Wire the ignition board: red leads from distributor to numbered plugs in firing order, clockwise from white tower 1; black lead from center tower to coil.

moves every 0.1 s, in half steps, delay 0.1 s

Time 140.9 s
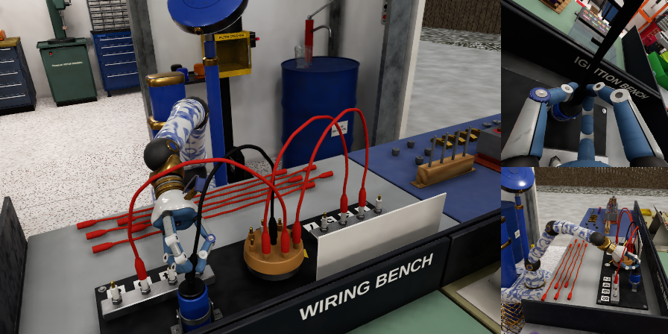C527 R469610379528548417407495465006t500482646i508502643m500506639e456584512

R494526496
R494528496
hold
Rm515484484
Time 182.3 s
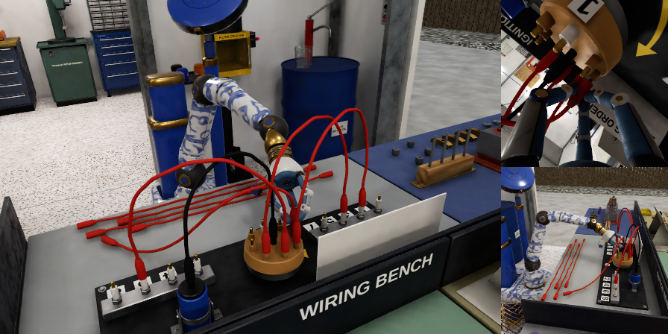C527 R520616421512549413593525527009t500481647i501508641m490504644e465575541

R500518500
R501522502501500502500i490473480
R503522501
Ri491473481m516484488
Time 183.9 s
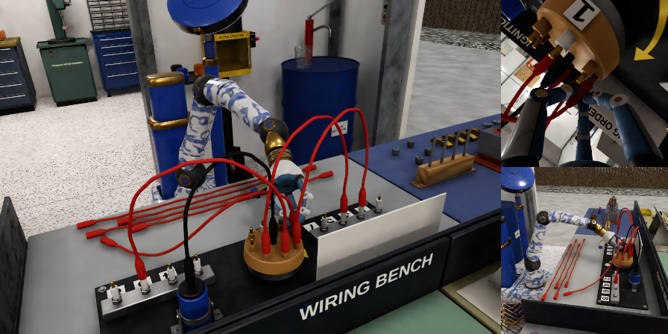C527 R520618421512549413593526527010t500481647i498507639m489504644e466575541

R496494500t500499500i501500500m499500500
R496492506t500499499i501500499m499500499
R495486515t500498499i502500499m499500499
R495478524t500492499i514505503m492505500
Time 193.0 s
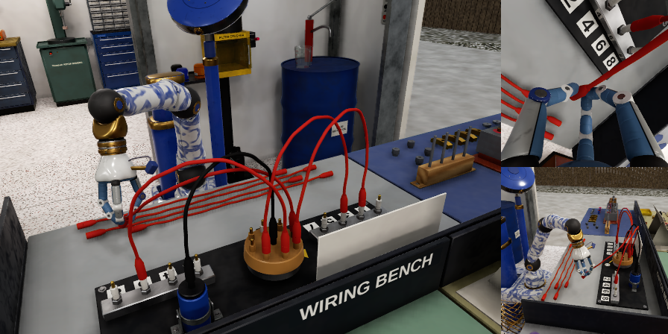C527 R425616428506595469429482432008t500482646i506507643m495507643e450578521

R548478469469508474500t501531480
R547478467472508475500
R547478467472508475500t501531480m514476483
R547482467470508476500
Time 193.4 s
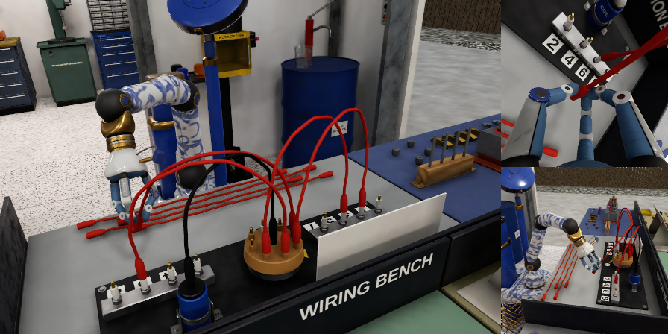C527 R436611421519584449422482440008t500482646i506507642m495507643e448575529

R548486464470508476500
R547490463470508476500t501531480i479479478m513475484
R543502458470508476500
R538512458473506477500t501531479i480479478m512475484
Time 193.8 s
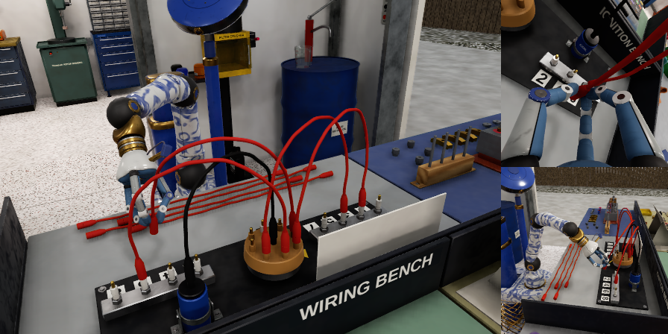C527 R446607412529567432415485449008t500482646i506507642m494507643e447573534

R527524460476506480500
R516530467483504486500
R510526476491502493500
R507520482t501530481i483480482m508476488
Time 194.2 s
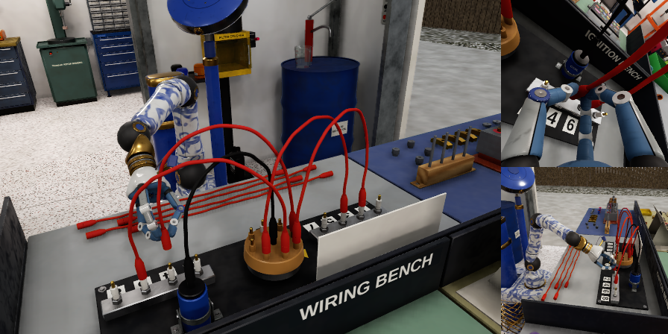C527 R452611404534550420411489455008t500482645i505507642m494506644e447573533

Rt501524486i490481487m503482493
R501504497t501524486i490481488
Rt501525485m503483493
R502500499t501528483i490481488m503483494
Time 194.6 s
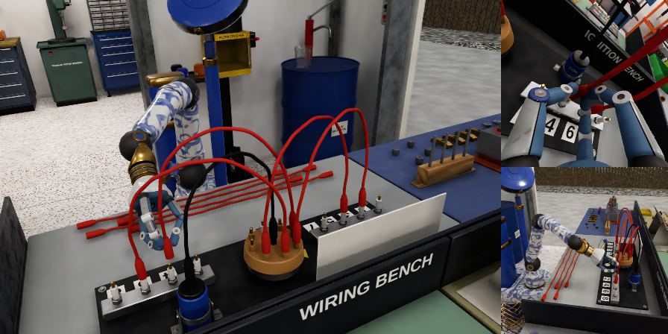C527 R453613401535548420411489455008t500481646i506507642m493506644e448574531

hold
hold
R498506501501500502500
R497510499501498506500
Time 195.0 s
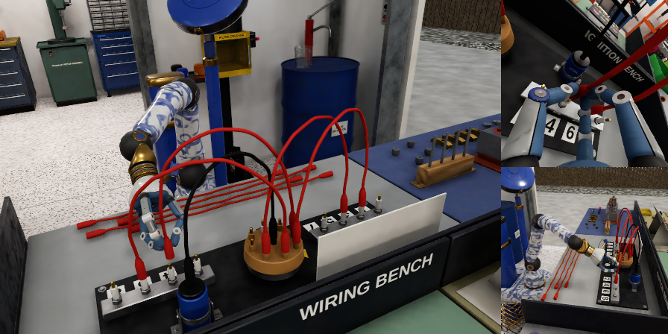C527 R453613401535548420411489455009t500481646i506507643m493506644e448574531

R497512499501498506500
R497512499502498506500
R498512501
R500512500
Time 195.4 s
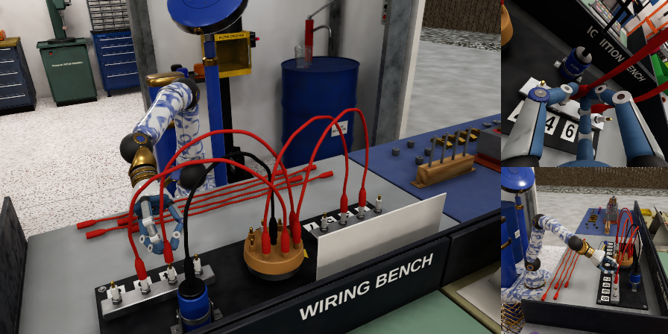C527 R453616401534551421412486454009t500481646i506507643m493506644e448574530

R500512500t501528483i491480488m502484494
R500512500
R500512500
R500514500
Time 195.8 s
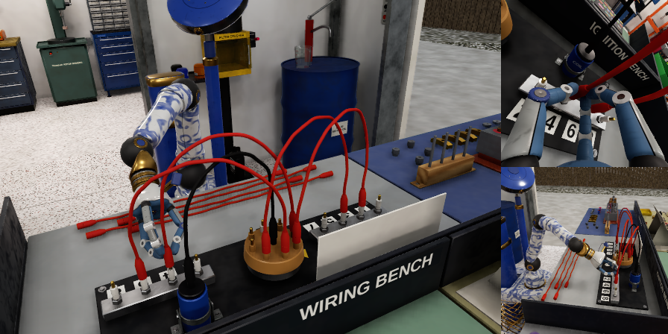C527 R453619401534551421412486454009t500481646i506507643m493506644e448574530

R500518500t501530481i487479485m505482492
R500520500t501531479i484477481m509480489
R501522497t501532478i481476477m511478486
R501524497t501532478i481475478m510478487
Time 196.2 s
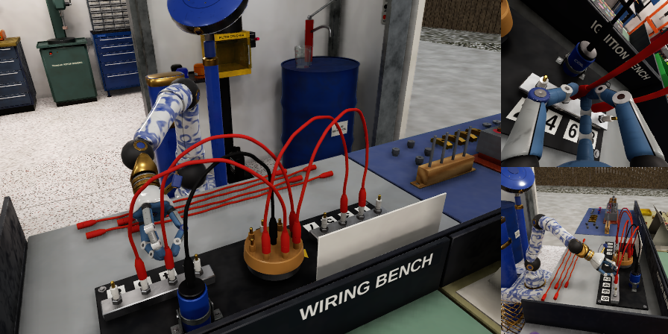C527 R453620402534550420412486454008t500482645i506507643m494506644e448574530

Rt501532478
Rt500529483i475482476m526482474
hold
hold
R499508498
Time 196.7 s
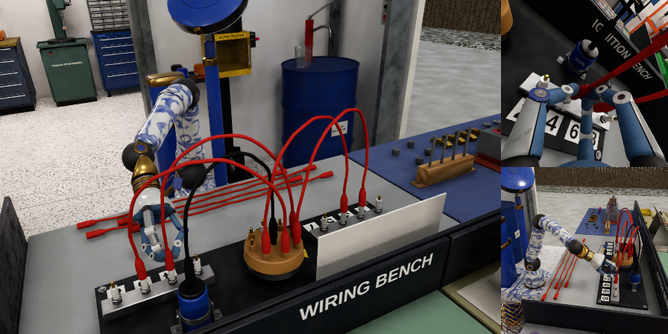C527 R453621402534550420412486454008t500483645i506508643m495507643e448574529

R498502496
R498498496
R499496498
hold
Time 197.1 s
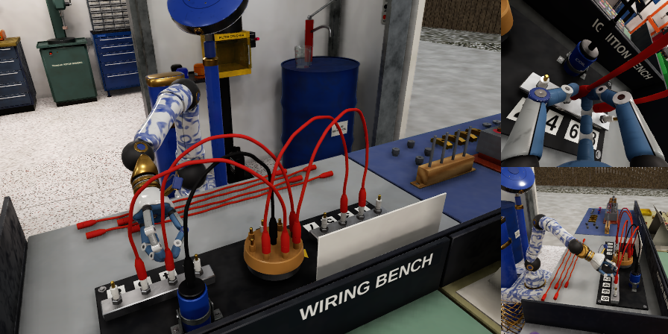C527 R453621401534551421412486454008t500482645i505508642m495507643e448575529

hold
R500496500t500522488i481485484m520485482
Rt500508497i493494496m508494495
R501496502t500499500i501500500m499500500
R502494504t500499500i501500500m499501500
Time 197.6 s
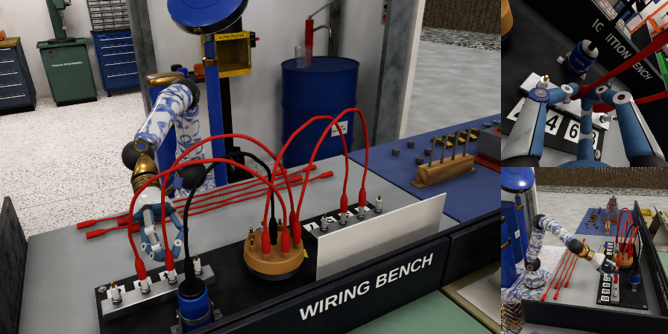C527 R453621401534551421412486454009t500481646i506509643m494507644e448575530

R501492506t500499499i501500499m499501499
R497488512t500498499i502500499m499501499
R492480521t500494500i508503500m494503500
R487472531t500493501i513504502m488505502
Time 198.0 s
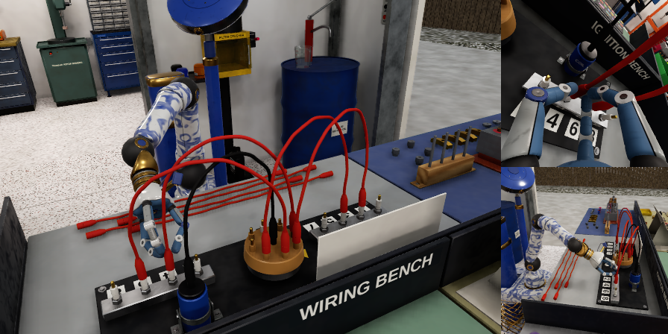C527 R453619403534551421412486454014t500479645i508510643m492509643e448574531

R490464543503494501500t500496501i512504503m487504503
R499462555503486503500i509502503
R518466568503480507500t500499501m495501502
R538476579504476509500m497501501
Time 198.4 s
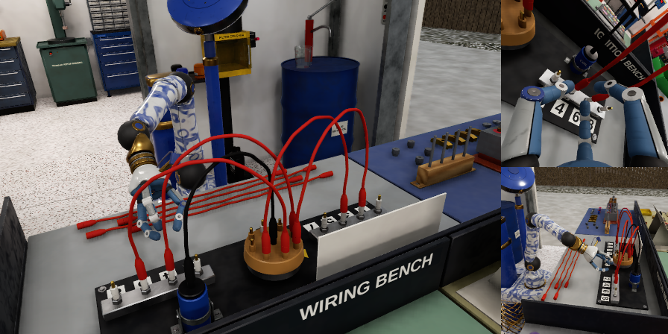C527 R452611413538552424416485448035t500474646i521513646m479513646e443572540

R556486585506472508500
R566492585508470508500
R573496584508468509500i501500500
R574500582507468510500
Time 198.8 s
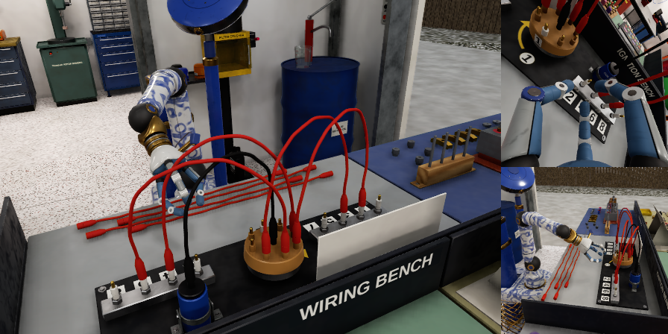C527 R464609431548557434429482432037t500473647i522514646m477514647e436571553

R576504581506468508500e471504534
R578506580506470508500
R578506580506470508500
R578508580507468510500
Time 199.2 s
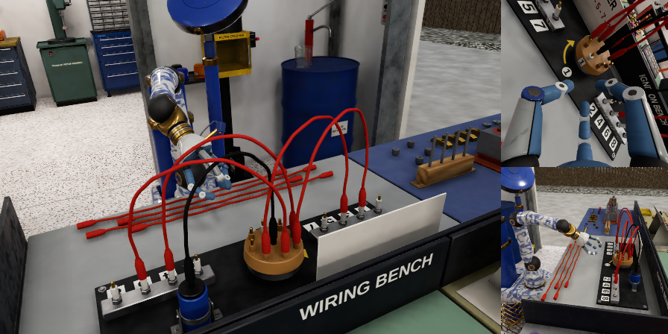C527 R480609449557563447446480418038t500473647i523514646m477514647e430571561

R577508578508468508500
R579508577508470508500
R579508577506470508500
R579508577506468508500
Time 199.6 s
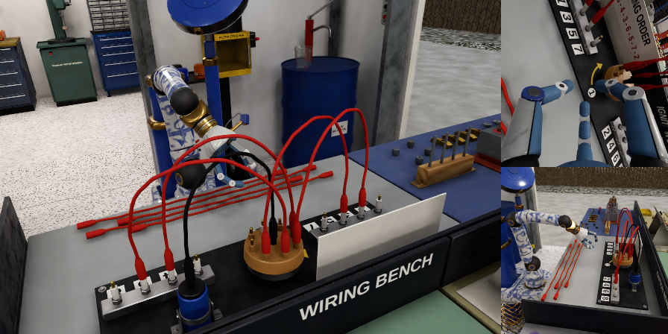C527 R497611466562569463467481408038t500473647i523514646m477514647e428572564

R579508577506468508500
R579508577506470508500
R577508578506470508500
R578508580506470508500
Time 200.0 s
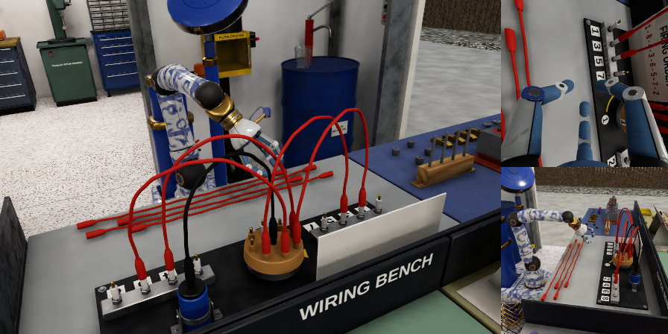C527 R513613483564574480489483402038t500473647i523514646m477514647e428572564

R579508579506470508500
R579508577508470508500
R579510577508468508500
R578512576506468508500
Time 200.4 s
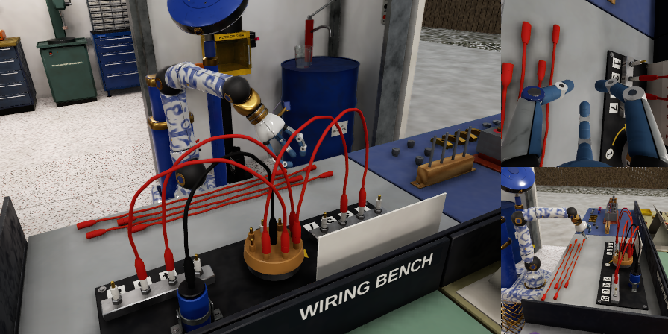C527 R530615500561579497511487401038t500473647i523514646m477514647e433571560

R573518569506472508500
R568526562505474507500
R558538549505476507500
R545546535504480505500
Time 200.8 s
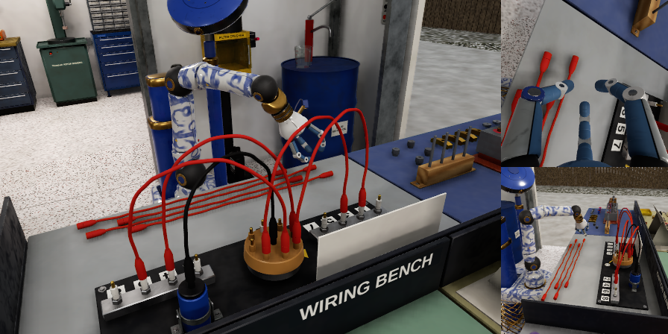C527 R545620515555583511532492406038t500473647i523514646m477514647e442570554

R534550523503484503500
R524546511503490501500
R518538506501494502500
R511526506500498500500
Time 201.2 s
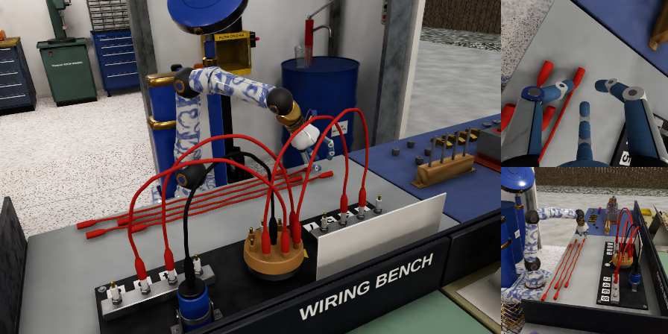C527 R552630519551584519541495409038t500473647i523514646m477514647e449571550

R506514504
hold
hold
hold
R507512501
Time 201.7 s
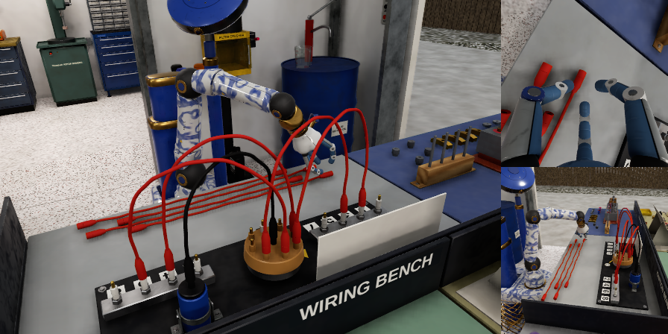C527 R553633520551584519542495409038t500473647i523514646m477514647e451571549

R513524505500498500500
R516532506
R513532505500498500500
R510530504
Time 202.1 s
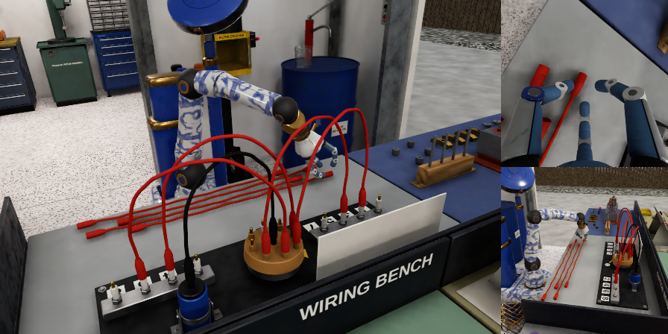C527 R555637521551584519543495410038t500473647i523514646m477514647e453571548

R508522503
R503510503
hold
Rm497500501
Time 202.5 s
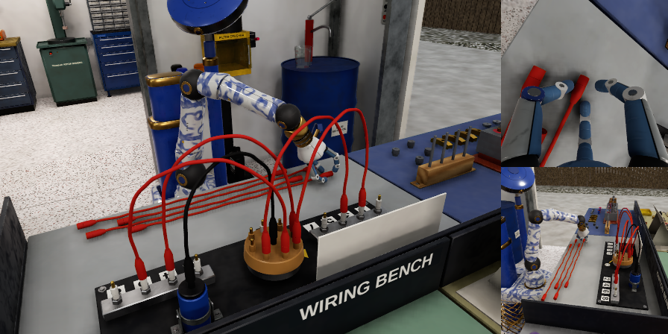C527 R556641521551584519543495410036t500473647i523514646m479513646e455572547

Rm496500501
Rt500503500i498499500m499498501
R500506500t500505500i496498500m502497501
R500510500t500505500
R500512500t500505500i496498500m502498501
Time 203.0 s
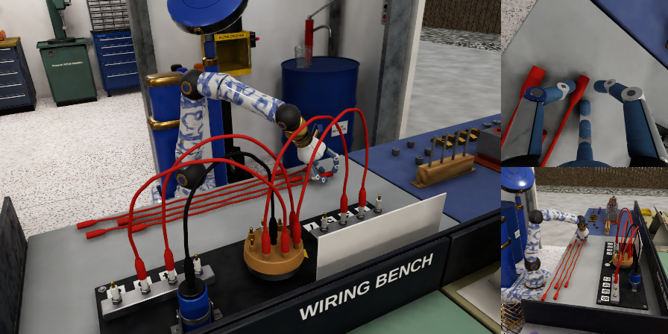C527 R556642521551584519543494410030t500476647i521512646m483511645e455572547

R501512502t500505500i496498500m501498501
R501514502t500499500i496498500m500498502
R501514502t500498500i496498500m499498502
Ri496497500m493500503
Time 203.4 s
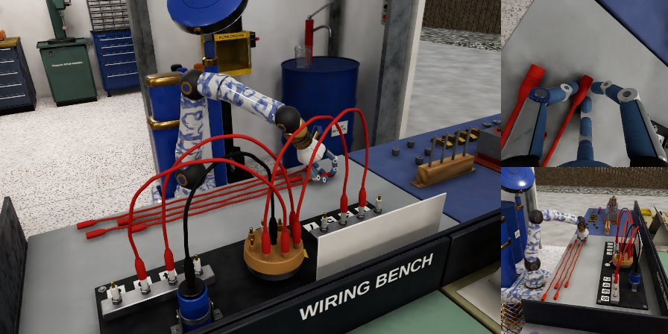C527 R556643521551584519543494410019t500480646i517510646m490509644e455572547

Ri496497500
Ri496497500
Ri496498500
Ri496497500m492501503
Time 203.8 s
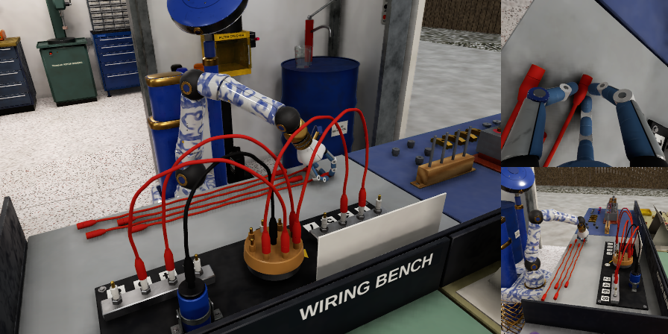C527 R556643521551584519543494410015t500480646i512507647m491509644e455572547

Ri497498500
Rt500510496i486491491m507492496
Rt500521489i473484478m520485485
Rt500529482i466479467m529480474
R502510499i471479471
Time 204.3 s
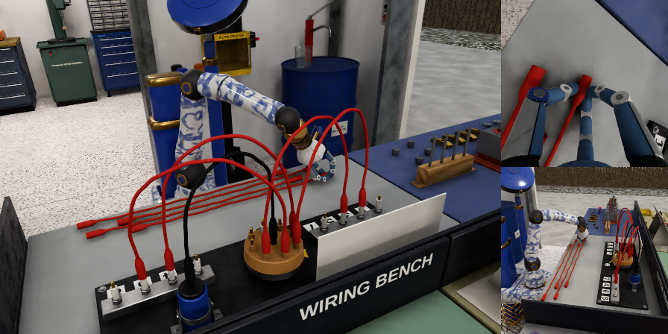C527 R556643521551584520543495410009t500481645i507507645m495508642e455572547

R500506500t500528483m522481478
R500496500t500527484i469479470
R500482500t500528483m520480479
R500460500494496502500t500526485i472481473m518481482
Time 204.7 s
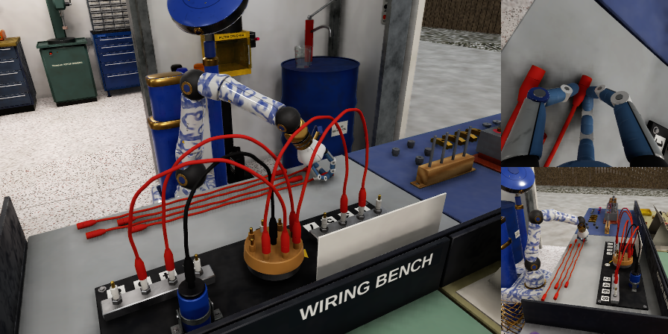C527 R557643521551584520543495410008t500482645i507507645m497508642e455572547

R499444498488492503500t500520490i478484481m512485489
R494436492482484503500m511485489
R488432481476478504500
R479438466470476506500
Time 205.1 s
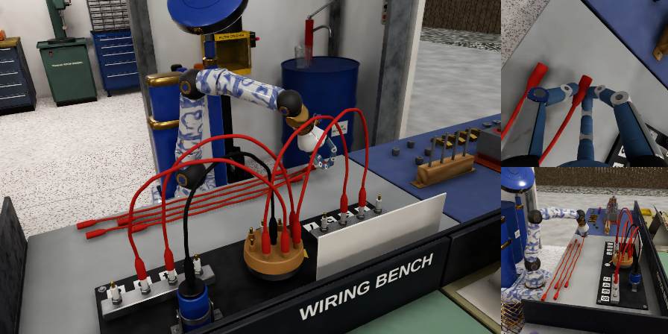C527 R556631520548586515551487415008t500481645i506507645m496507642e454572548

R470448454470476506500t500524487i476483478m516483485
R466458445470478506500t500526485i473481474m519481482
R464464441470478506500i474481475m517482483
R462468442470476506500t500522488i477483480m513483487
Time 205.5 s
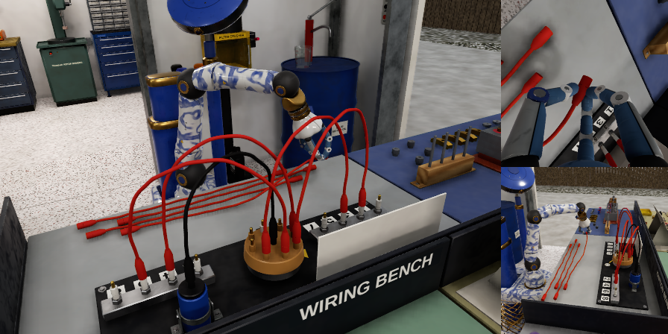C527 R549621510543590504565472429008t500481645i506507645m496507642e453571548

R462472440470476506500t500521489i478484481m512484488
R461472438468476507500i479484482m512484489
R462472440468476507500
R460470441468478507500
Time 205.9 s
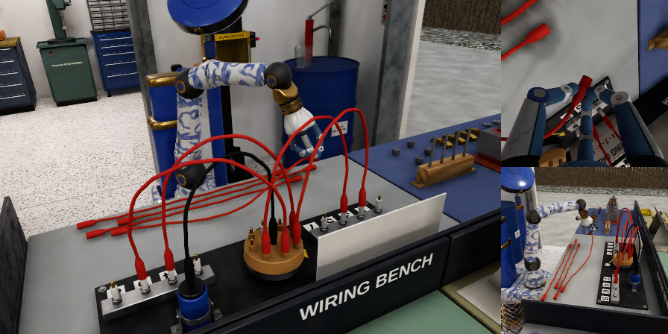C527 R541615497539592491578462450008t500481645i506507645m495507642e451571548

R460472441471478508500
R462472440471476508500
R462474440470476506500
R459472439468478507500
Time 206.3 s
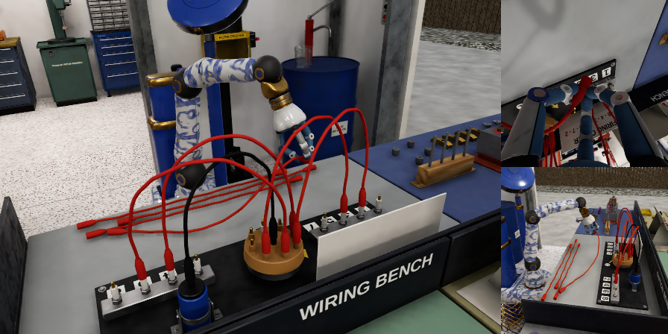C527 R533609484537590478586458473008t500481645i506507645m495507642e449571548

R459472439468478507500m512483489
R462474440470476506500
R461474438470476506500
R463476438470476506500
